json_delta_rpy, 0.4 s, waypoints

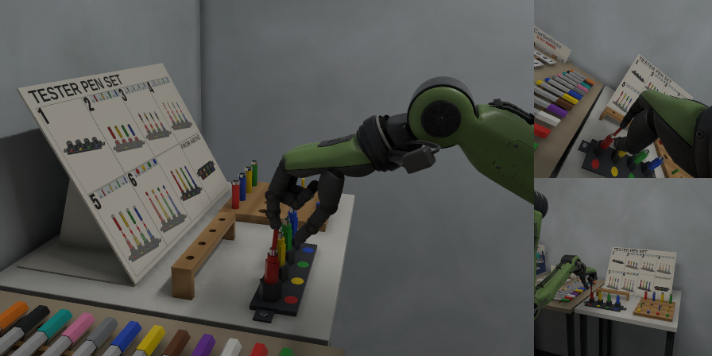R 422 -164 965, 29 -1 -96, 96 -1 29, 9, tips 15 30 125, 15 64 125, 7 43 74, -10 40 66. Camera 269 366 1208, 31 -90 -31, -94 -34 3

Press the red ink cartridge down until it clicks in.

{"arm": {"position": {"x": 4.7, "y": -21.4, "z": 20.1}, "rotation": {"roll": 0.1, "pitch": 3.6, "yaw": -3.3}, "grip": 0.05, "thumb": {"thumb_x": -0.1, "thumb_y": 0.4, "thumb_z": 0.0}, "index": {"index_x": 0.7, "index_y": -4.7, "index_z": 0.3}, "middle": {"middle_x": -0.9, "middle_y": -0.3, "middle_z": -0.5}, "ring": {"ring_x": 0.0, "ring_y": -0.6, "ring_z": -0.5}}}
